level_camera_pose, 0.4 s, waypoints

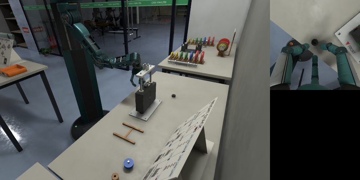R 5 558 1020, 0 100 0, -29 0 -96, 38, tips 0 -28 153, 23 13 153, -24 14 152. Base. Camera 636, -2 51 86, 100 4 0
R501640505500600500471500404038t500500500i500500500m500500500 B500500500

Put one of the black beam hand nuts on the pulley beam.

R501655505501600500471500404039
